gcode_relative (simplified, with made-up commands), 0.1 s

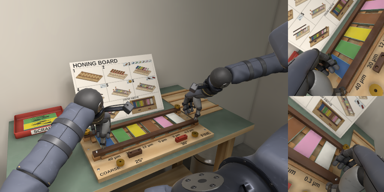R 526 -118 66, 1 0 -100, 100 4 1, 40, tips 15 19 124, 21 74 125, 4 75 125, -12 74 122, -28 77 110. L 509 263 66, 0 1 -100, -91 42 0, 40, tips 15 -19 124, 21 -74 125, 4 -75 125, -13 -75 122, -27 -77 110. Base. Camera -68 403 496, 82 -41 -41, -44 -90 1

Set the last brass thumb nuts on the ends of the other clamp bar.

T1 G91 G1 X-15.3 Y6.0 Z-4.3 A0.0 B0.0 C0.0 S39.8
T2 G91 G1 X-17.6 Y-7.0 Z-3.4 A0.0 B0.0 C2.0 S39.9
